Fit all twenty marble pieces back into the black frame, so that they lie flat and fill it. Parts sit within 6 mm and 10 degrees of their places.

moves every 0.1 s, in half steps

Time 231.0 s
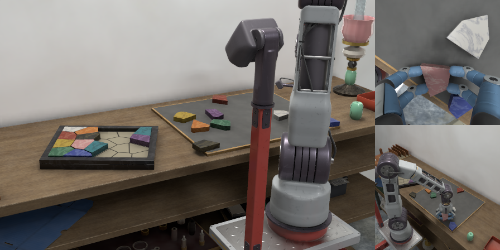C522 R591650621500600501534499594045t519468632i518528630m482525630r482475630e576535545

R496466498500494500500
R486462497500484500500
R473466493500474500500
R456474491500466500500
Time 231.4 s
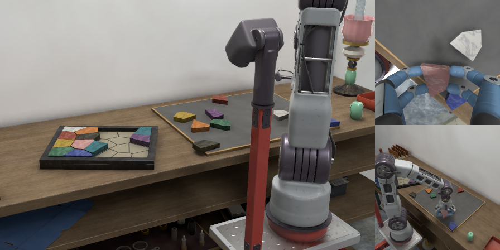C522 R589643620500600501526499597045t519468632i518528630m482525630r482475630e575534539

R446480489500462500500
R442486487500462500500
R442490487500462500500
R442496487499462502500
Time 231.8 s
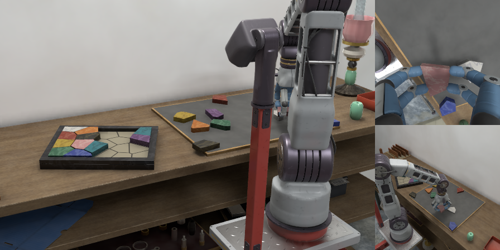C522 R578639618501600501499499600045t519468632i518528630m482525630r482475630e575535533

R441498487499462502500
R441500487500462500500
R440500489500462500500
R440500489499462502500
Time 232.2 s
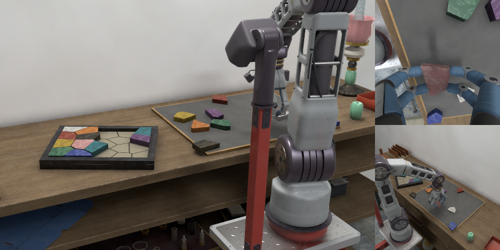C522 R563639615501600501467499594045t519468632i518528630m482525630r482475630e576535532

R441500487499462502500
R442500487499462502500
R442500487500462500500
R441500487500462500500
